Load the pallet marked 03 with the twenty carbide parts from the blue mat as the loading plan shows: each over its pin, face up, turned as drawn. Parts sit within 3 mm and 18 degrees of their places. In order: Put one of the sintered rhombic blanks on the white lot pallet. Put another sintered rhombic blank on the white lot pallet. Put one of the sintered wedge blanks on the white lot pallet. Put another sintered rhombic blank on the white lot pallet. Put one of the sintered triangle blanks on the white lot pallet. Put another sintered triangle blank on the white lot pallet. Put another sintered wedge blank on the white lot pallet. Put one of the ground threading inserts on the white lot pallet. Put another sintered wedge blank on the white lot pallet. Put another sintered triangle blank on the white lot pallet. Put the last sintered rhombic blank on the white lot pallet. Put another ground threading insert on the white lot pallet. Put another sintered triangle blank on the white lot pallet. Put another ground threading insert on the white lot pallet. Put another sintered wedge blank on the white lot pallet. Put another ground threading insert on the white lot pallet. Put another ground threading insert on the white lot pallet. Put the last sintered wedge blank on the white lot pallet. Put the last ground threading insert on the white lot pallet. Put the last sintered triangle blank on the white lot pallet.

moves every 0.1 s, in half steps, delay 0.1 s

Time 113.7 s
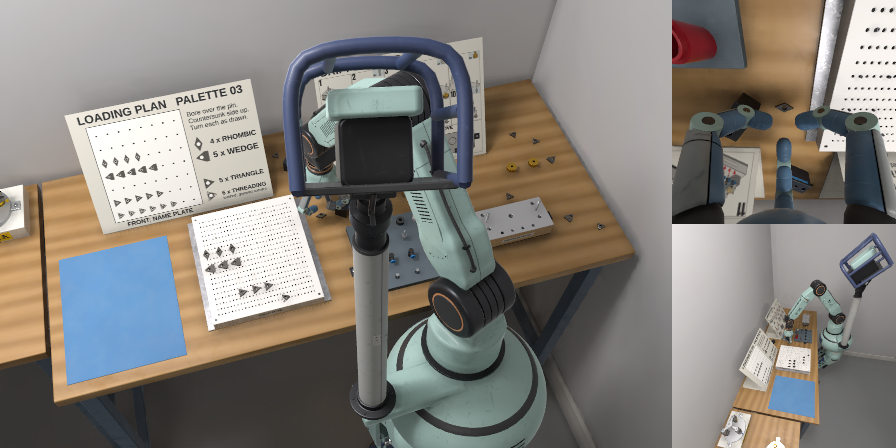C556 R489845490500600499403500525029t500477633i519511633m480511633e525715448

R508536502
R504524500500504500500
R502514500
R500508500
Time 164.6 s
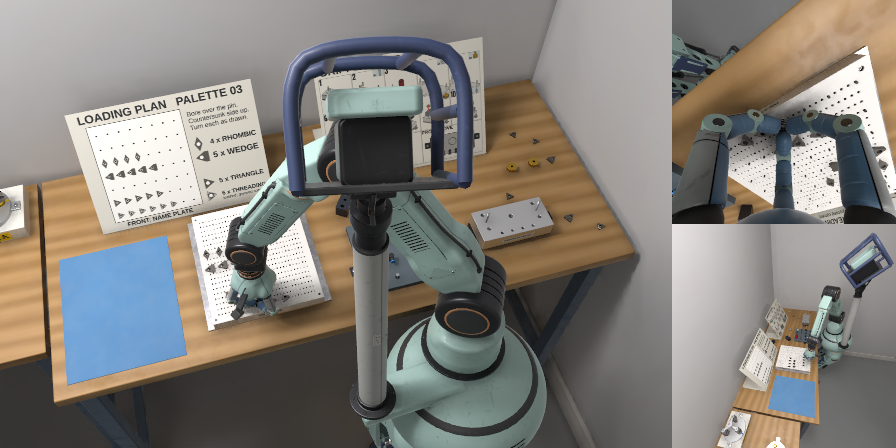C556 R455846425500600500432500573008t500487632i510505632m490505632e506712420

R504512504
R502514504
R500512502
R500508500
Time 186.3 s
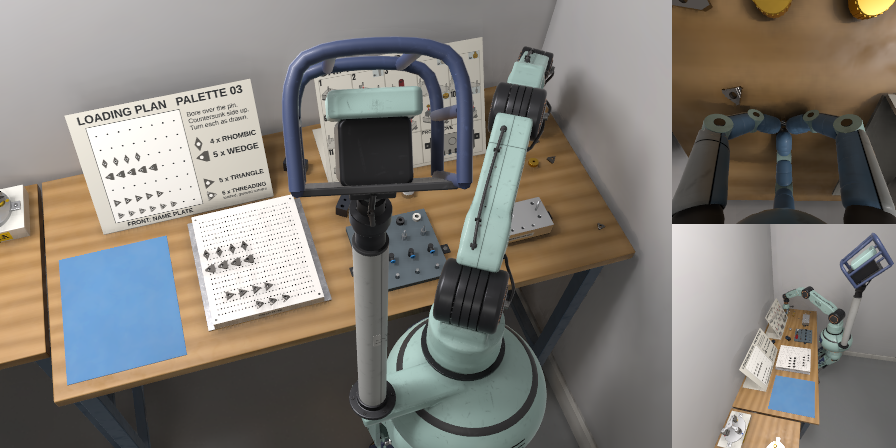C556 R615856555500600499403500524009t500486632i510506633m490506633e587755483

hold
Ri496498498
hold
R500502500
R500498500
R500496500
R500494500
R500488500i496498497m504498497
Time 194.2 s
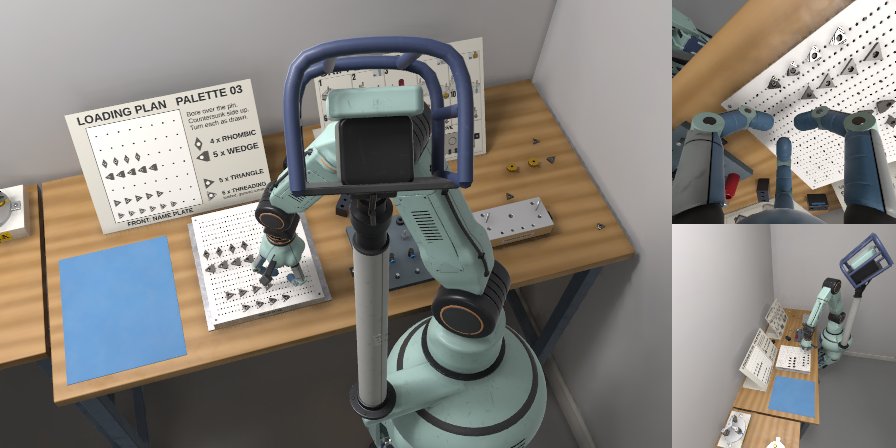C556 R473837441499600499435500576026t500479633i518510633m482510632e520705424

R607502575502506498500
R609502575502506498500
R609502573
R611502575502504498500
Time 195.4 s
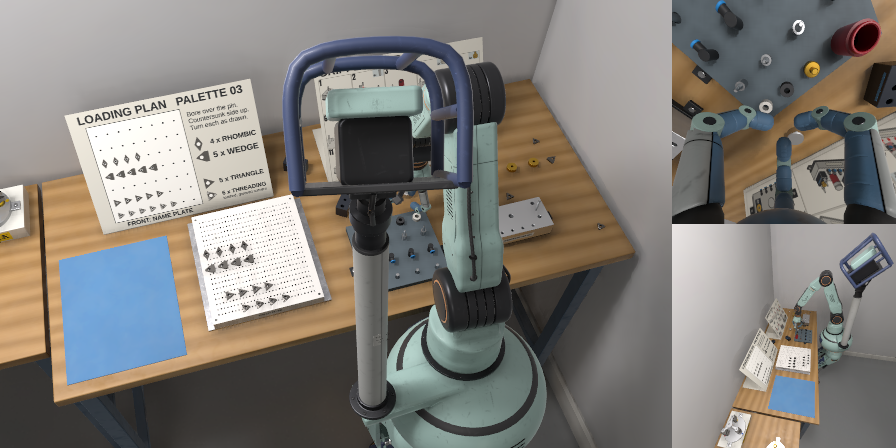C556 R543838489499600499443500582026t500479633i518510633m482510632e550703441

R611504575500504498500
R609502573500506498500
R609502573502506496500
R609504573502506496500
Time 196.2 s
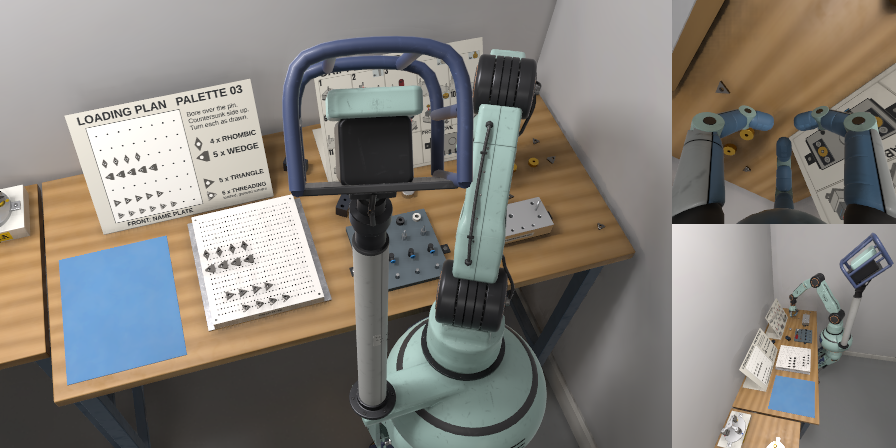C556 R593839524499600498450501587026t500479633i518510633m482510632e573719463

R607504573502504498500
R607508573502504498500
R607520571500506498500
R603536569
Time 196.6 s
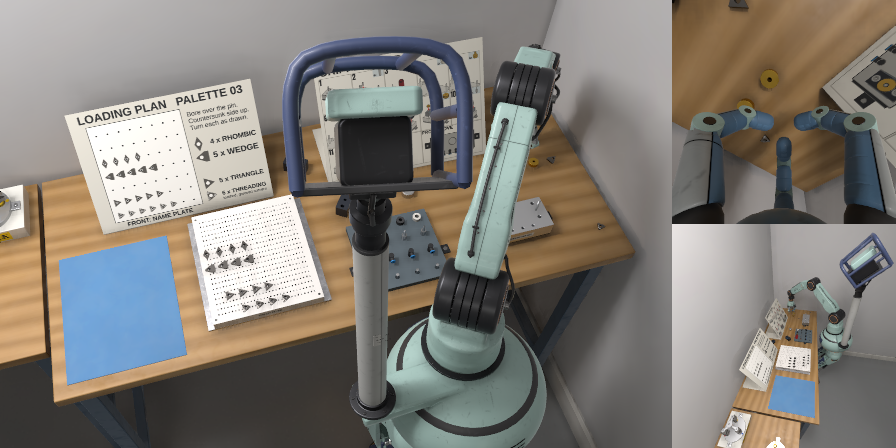C556 R616841540499600498454501589026t500479633i518510633m482510632e586735473

R580548554502504498500
R547556532
R519550515
R506534506
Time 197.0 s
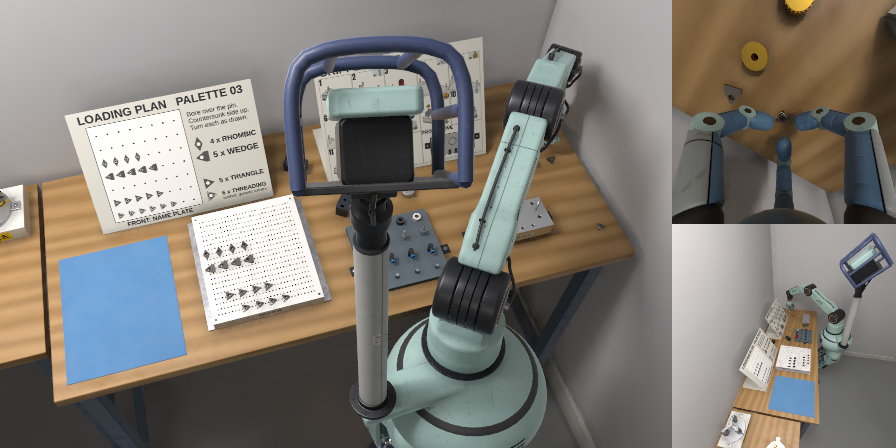C556 R628850548499600498455501589026t500479633i518510633m482510632e593750478

R502518502
R500510500
hold
hold
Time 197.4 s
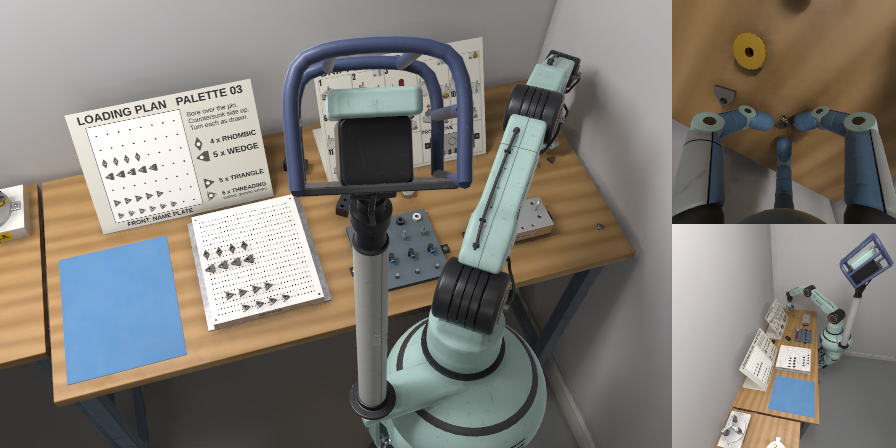C556 R629854548500600499455501589026t500479633i518510633m482510632e594754479

hold
R500506500t500505500i496498500m504498500
R500510498
R500514498t500505500i496498500
R500512500t500504500i496497500m504498500
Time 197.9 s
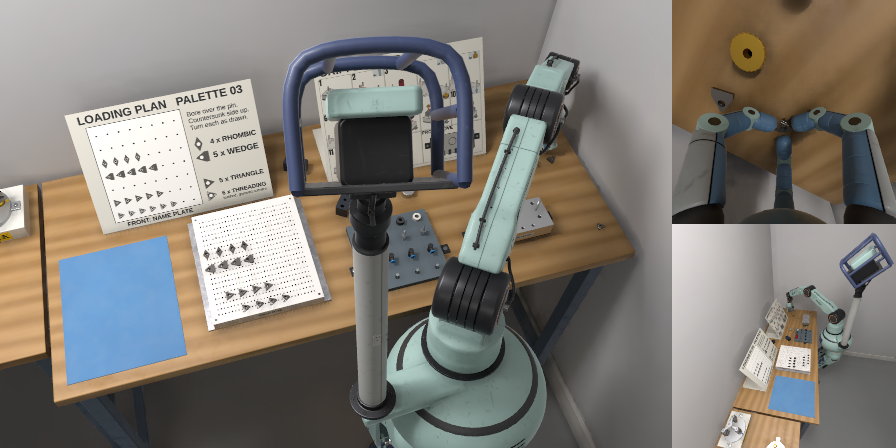C556 R628855548500600499455501589018t500483633i515509633m485509632e594754479

R500508500t500504500i496497500m504498500
Ri496498500
R500506500t500503501i496498501m504498501
Rt500501501i500500501m499500501
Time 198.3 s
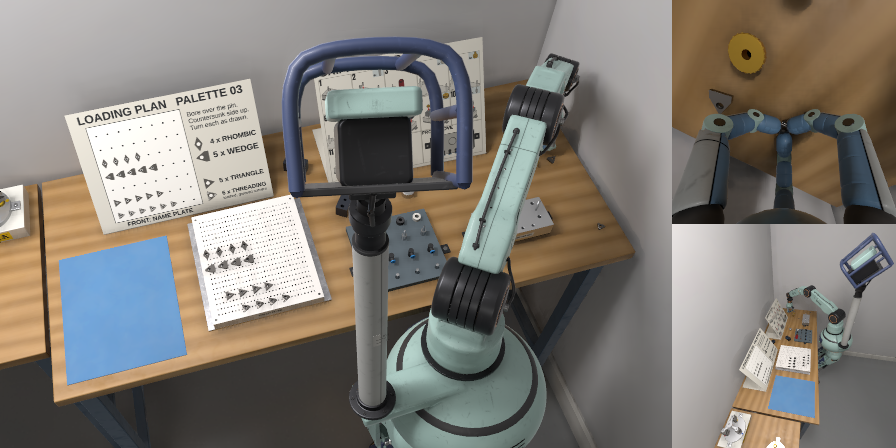C556 R628856548500600499455500589010t500487632i511506632m489507632e594754480

Rt500500499i498499499m502499499
Rt500502498i496498497m504498497
hold
hold
R500502500
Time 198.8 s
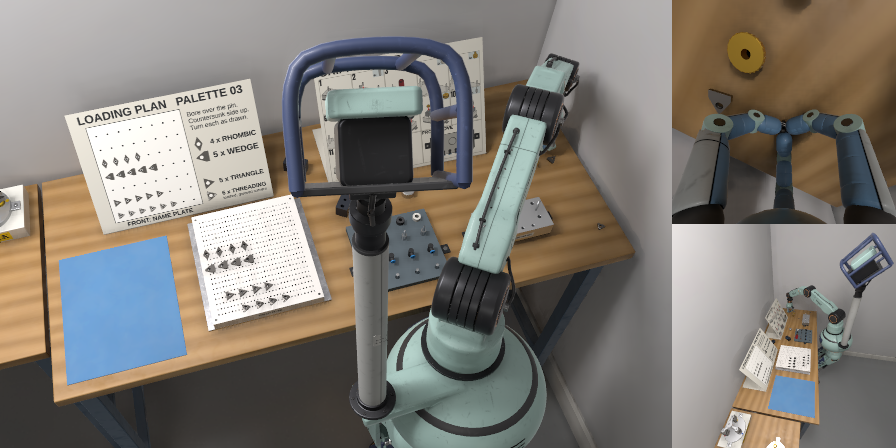C556 R628856548500600499455500589008t500488631i510506631m490506631e594755480

R500500500
R500498500
R500496500
R500488500
R496480498t500503498i495497497m504497497
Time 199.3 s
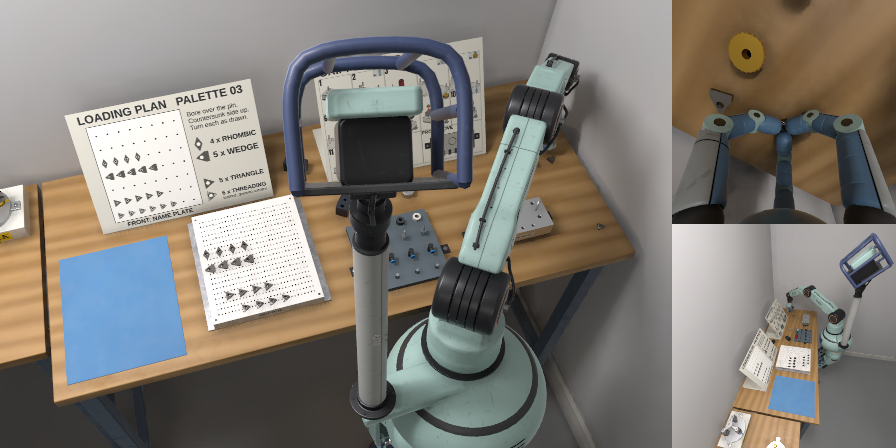C556 R628856548500600499455501589008t500488632i510506632m490506632e594754480

R479476485t500504498m505497497
R455476472500498500500
R428476455500496500500
R405478439500496500500
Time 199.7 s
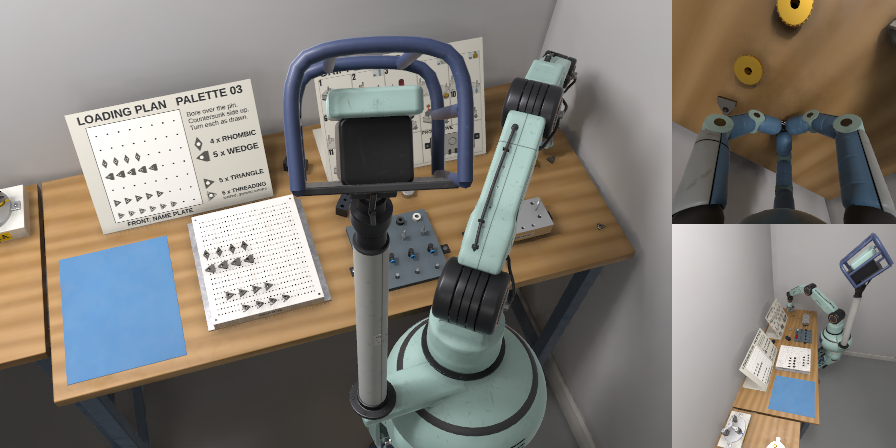C556 R624851545500600500455500589008t500488632i510505632m490506632e590746477

R397482433500496502500
R395484431498494502500
R395486431
R395486431498496500500
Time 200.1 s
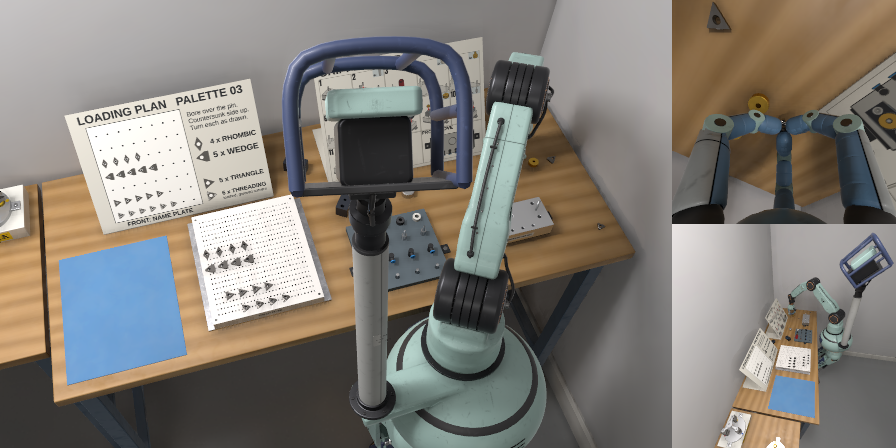C556 R599847529500600500451500587008t500488632i510505632m490506632e575724467

R393486431498494502500
R393488431498494502500
R393488431498496502500
R393486433500496502500
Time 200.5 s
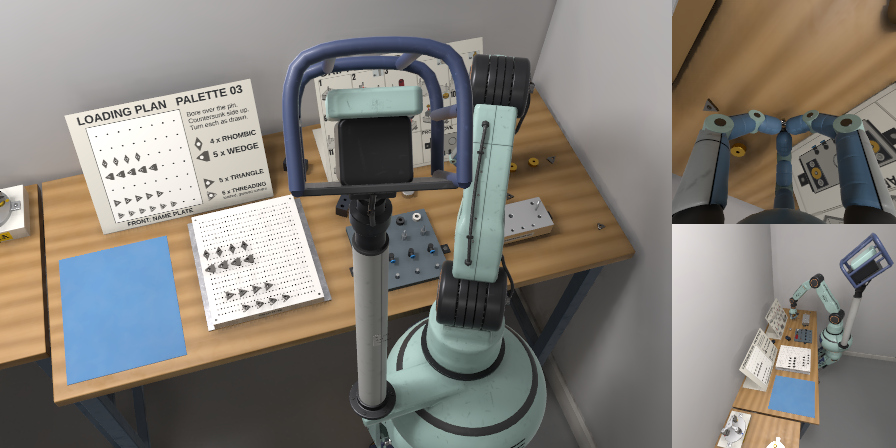C556 R576844513500600500448500585008t500488632i510505632m490506632e563713457

R395486433500496502500
R393488431498496502500
R393488431498494502500
R393486433498494502500
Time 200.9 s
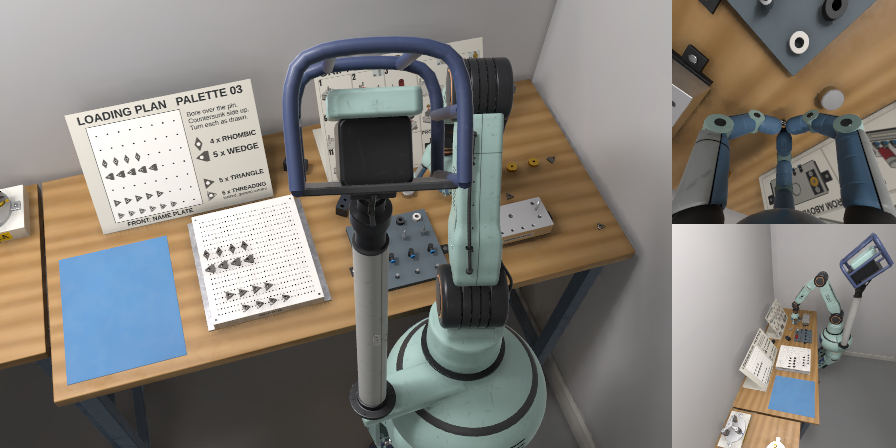C556 R556841499500600500446500584008t500488632i510505632m490506632e555708450

R391486433498496502500
R393488431498496502500
R393488431498494502500
R391486431
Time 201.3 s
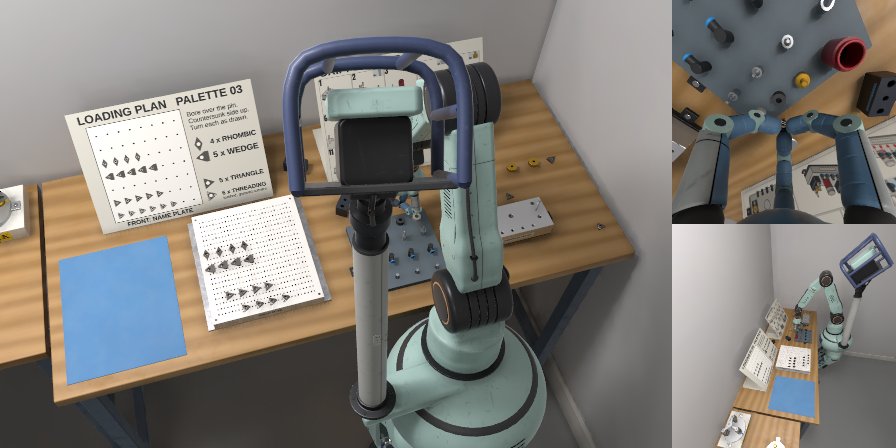C556 R533838484500600500443500582008t500488632i510506632m490506632e547703439

R389486431498496502500
R391486431498494502500
R391488433
R389488431500496504500
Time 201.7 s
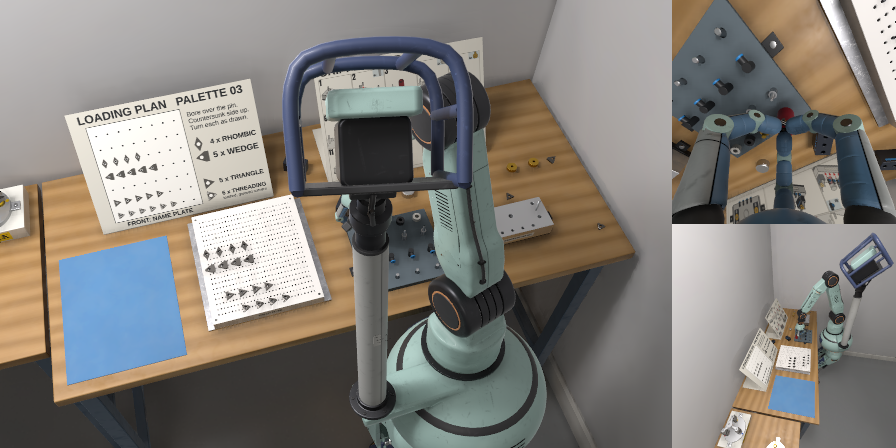C556 R511835468501600500439501580008t500488632i510506632m490506632e540700431

R391488431498494504500
R391486429498494502500
R391486431498496502500
R389488431498496502500
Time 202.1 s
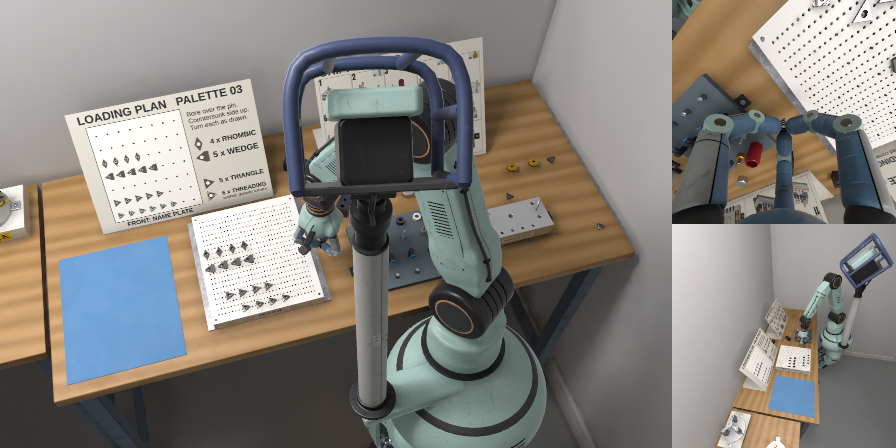C556 R488833452500600500437500577008t500488632i510506632m490506632e532701426

R389488431498496502500
R389488429498496502500
R391494429498494502500
R391504431
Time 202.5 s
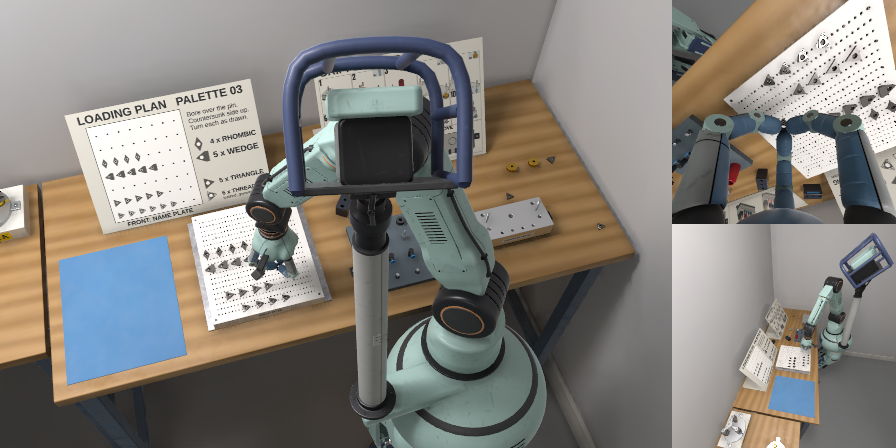C556 R465830437500600500434500575008t500488632i510506632m490506632e521704422

R399526437498496502500
R413550444498496502500
R446560465
R478558489i495496496m505496496
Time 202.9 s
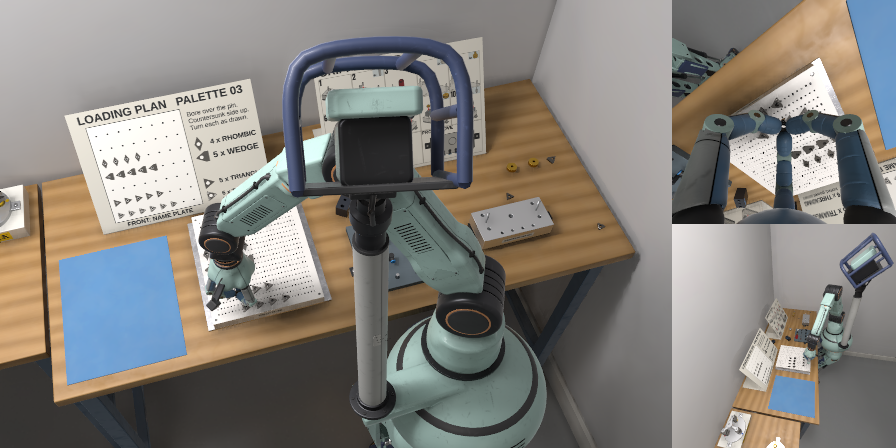C556 R442837422500600499432501573008t500488632i510506632m490506632e502714417

R494542500
R498524500
R498512500
hold
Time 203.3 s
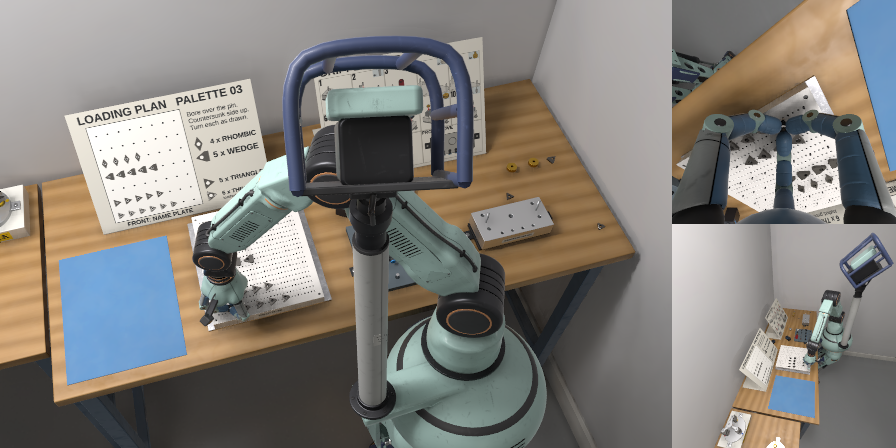C556 R441845421500600499432501573008t500488632i510505632m490506632e498717418

R500502500
hold
hold
R502510502
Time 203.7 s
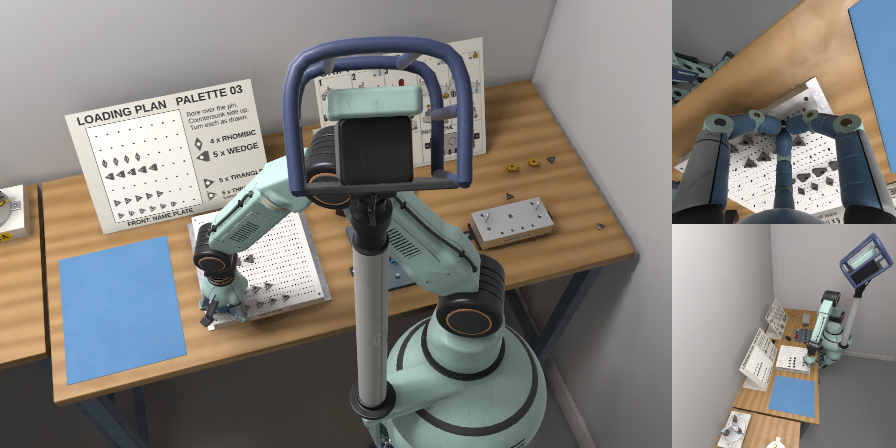C556 R441845421500600499432500573008t500488632i510505632m490506632e498717418

R504518504
R502516502
R500512500
R500508500
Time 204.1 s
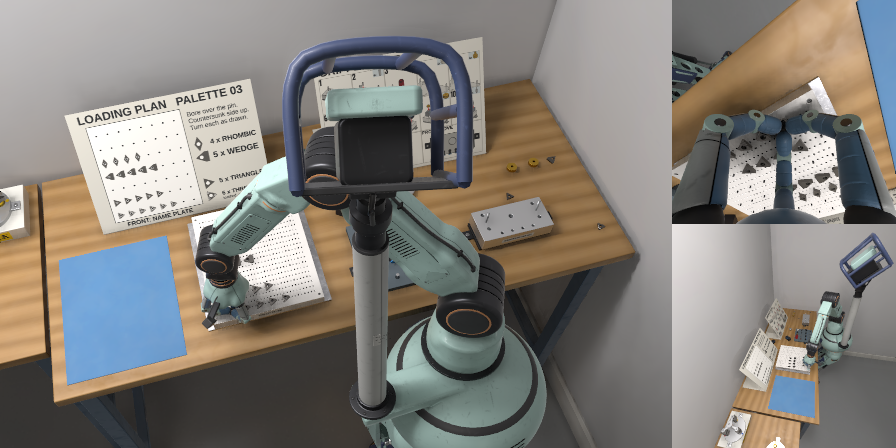C556 R441848421500600499432500573008t500488632i510505632m490506632e497719419

hold
R500504500
hold
hold
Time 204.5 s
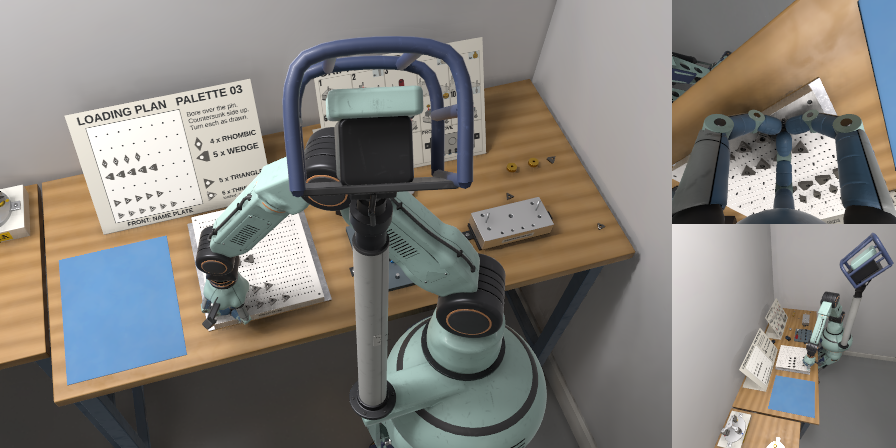C556 R441849421499600499432500573008t500488632i510505632m490506632e497719419

R500500500
hold
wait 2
Rt500502499i497497498m503498498
R500502500t500501500i499500500m501500500
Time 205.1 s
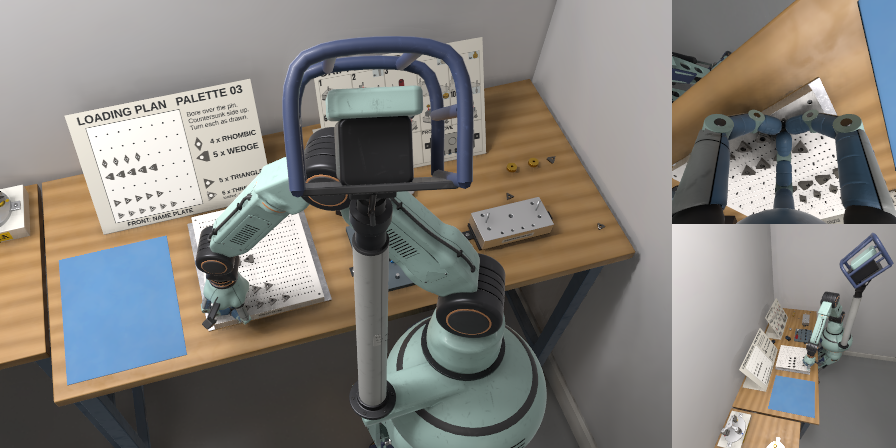C556 R441848421500600499432500573008t500488632i510505632m490506632e497719419

Rt500498500i502501500m498501500
Rt500496500i504502500m496502500
Rt500491500i508505500m493504500
Rt500491500i508505500m492505500
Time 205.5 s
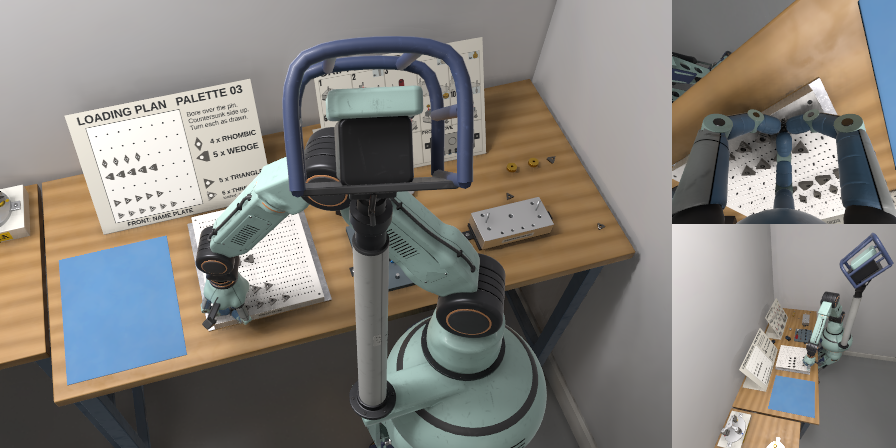C556 R441849421500600499432500573011t500486632i511506632m488507632e497719419

hold
hold
Rt500499501m498501501
hold
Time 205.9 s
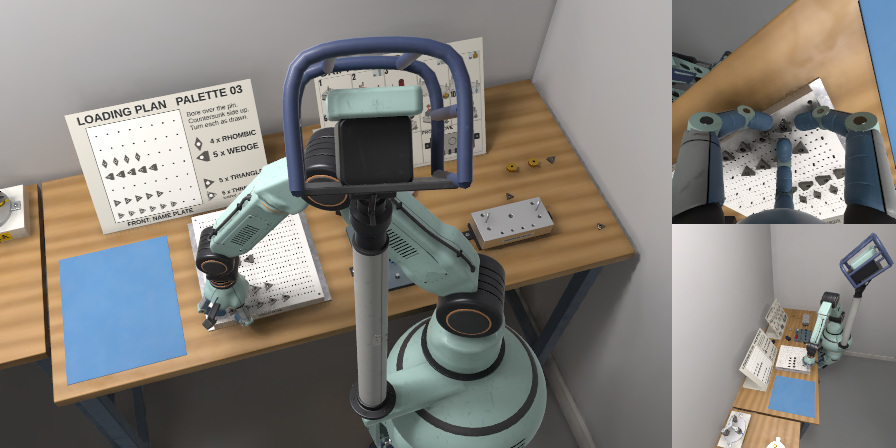C556 R441849421500600499432500573029t500477632i519511632m481511632e497719419

hold
R500498500
R500494500
R500486500
R504474502
R514460509500502500500
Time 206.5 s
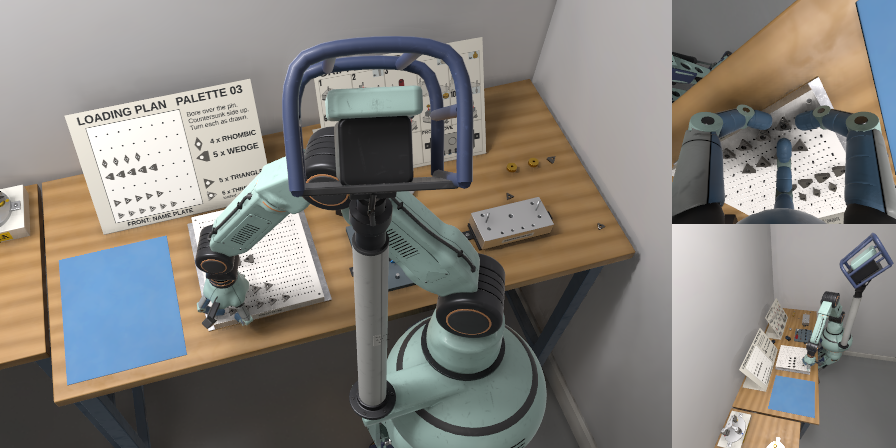C556 R441846422499600499432500573030t500477633i519511632m480512633e499717418

R533452520500508500500
R564452537500516500500
R592464552500522498500
R605482559500524498500
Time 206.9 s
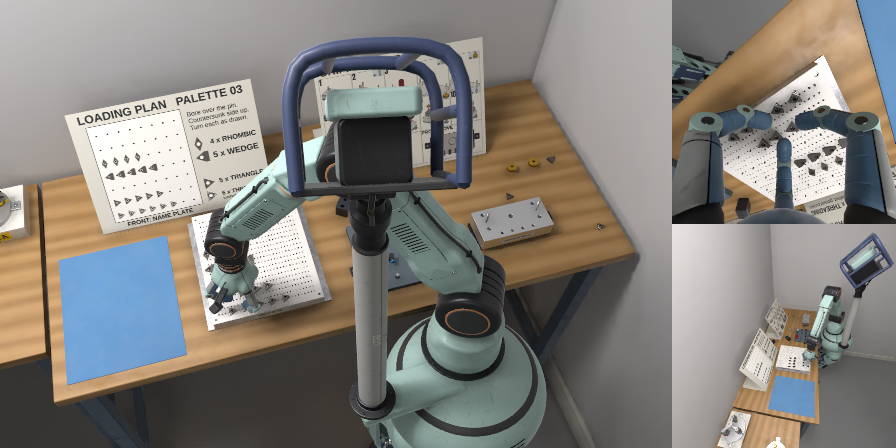C556 R452837428499600499438500579030t500477633i519511632m480512633e512708421

R607496561500526498500
R609502561500526498500
R611506561500526498500
R609506561502528498500
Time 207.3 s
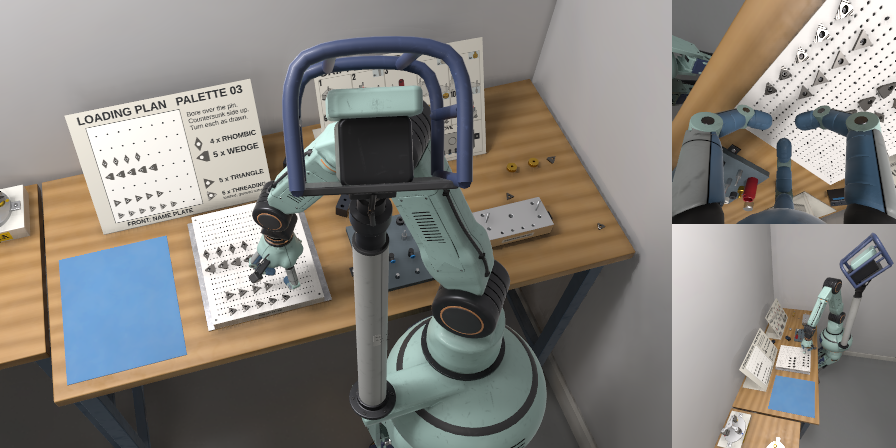C556 R472836439499600499452501588030t500477633i519511632m480512633e523704424

R607506563502528498500
R609506563500526498500
R611508561500526498500
R611506561502526498500
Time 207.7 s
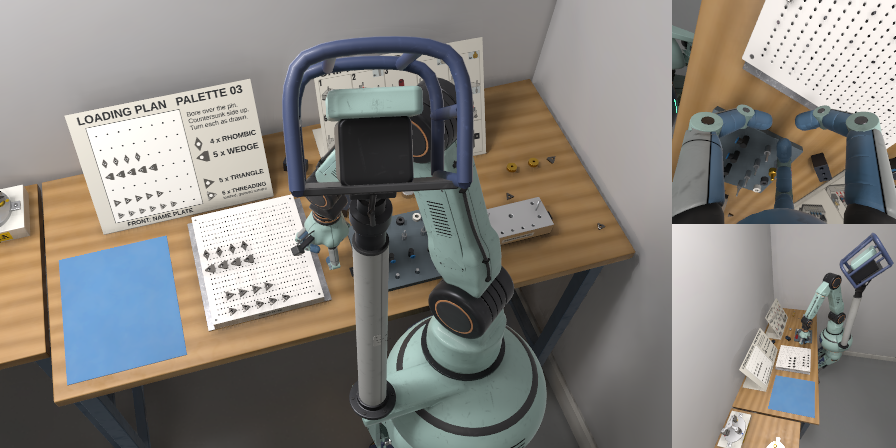C556 R499837455499600498474501596030t500477633i519511632m480512633e537700428

R611506563502526496500
R611506563502526496500
R613508563500526498500
R613508563500526498500
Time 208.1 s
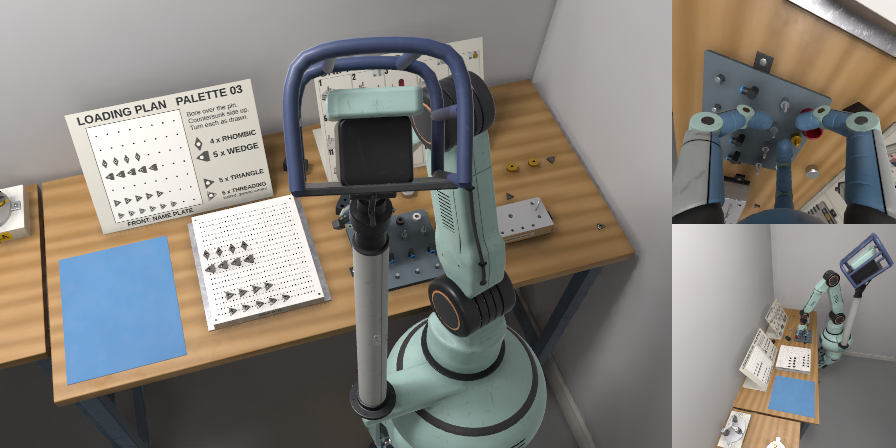C556 R520838466499600499491501600030t500477633i519511632m480512633e543700431

R613506563502526496500
R613506561502528496500
R613508561500528496500
R613508563500526496500
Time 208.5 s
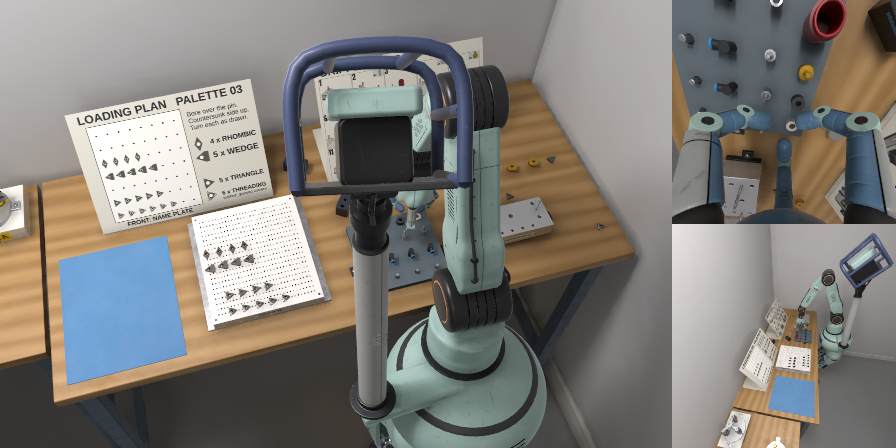C556 R547840481499600499514501599030t500477633i519511632m480512633e553702440

R611506563500526498500
R611506563502526498500
R611508561502526496500
R611508561500526496500
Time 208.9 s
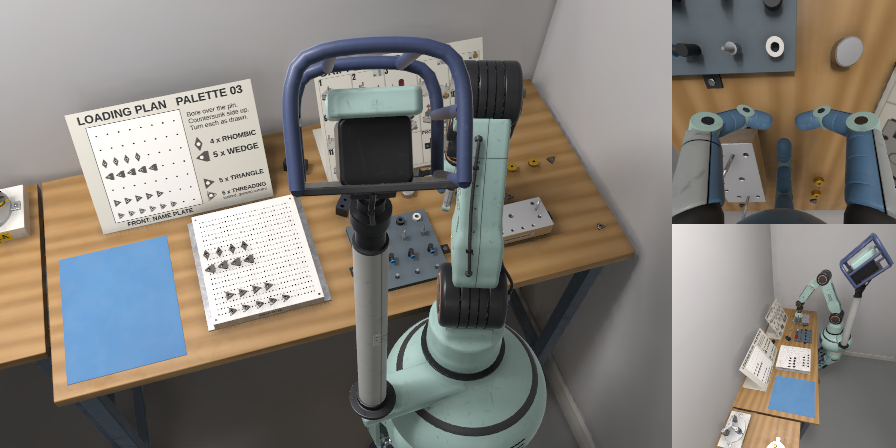C556 R568841494498600499531501595030t500477633i519511632m480512633e560706447

R611508561500526498500
R611508563500526498500
R613508563500526498500
R611508561502526498500
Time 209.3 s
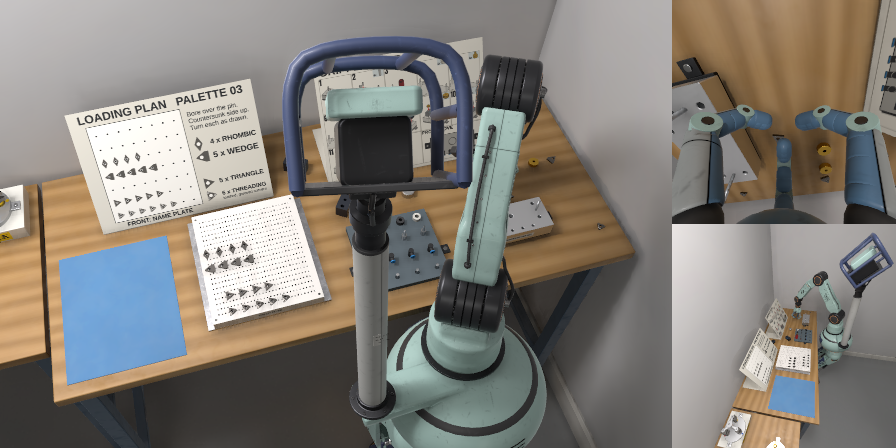C556 R591842507499600499549502587030t500477633i519511632m480512633e572713456

R611508561502528498500
R611508561500528498500
R609514561500526498500
R607522559502524498500
